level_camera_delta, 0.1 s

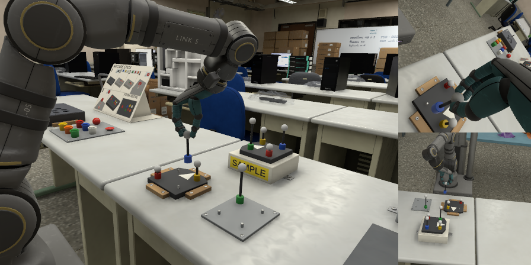R -23 166 582, 1 100 0, -84 1 54, 13, tips 12 25 104, 18 52 106, 3 51 105. Base. Camera 326, 1 28 96, 100 -2 0

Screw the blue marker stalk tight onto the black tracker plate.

R480539509500463502487t500506498i500496499m500499499 B500500500
